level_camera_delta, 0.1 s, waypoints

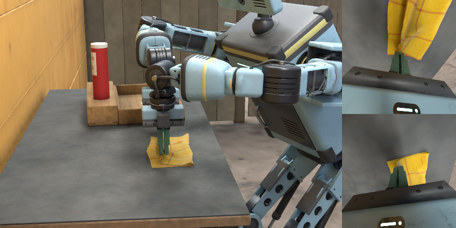R -38 526 1676, 0 100 0, 100 0 6, 3. L -27 527 1462, 1 100 0, 100 -1 6, 3. Base. Camera 572, 0 28 96, 100 1 0

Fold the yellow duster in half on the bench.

R486520499500500500497 L486519499500500501503 B500500500
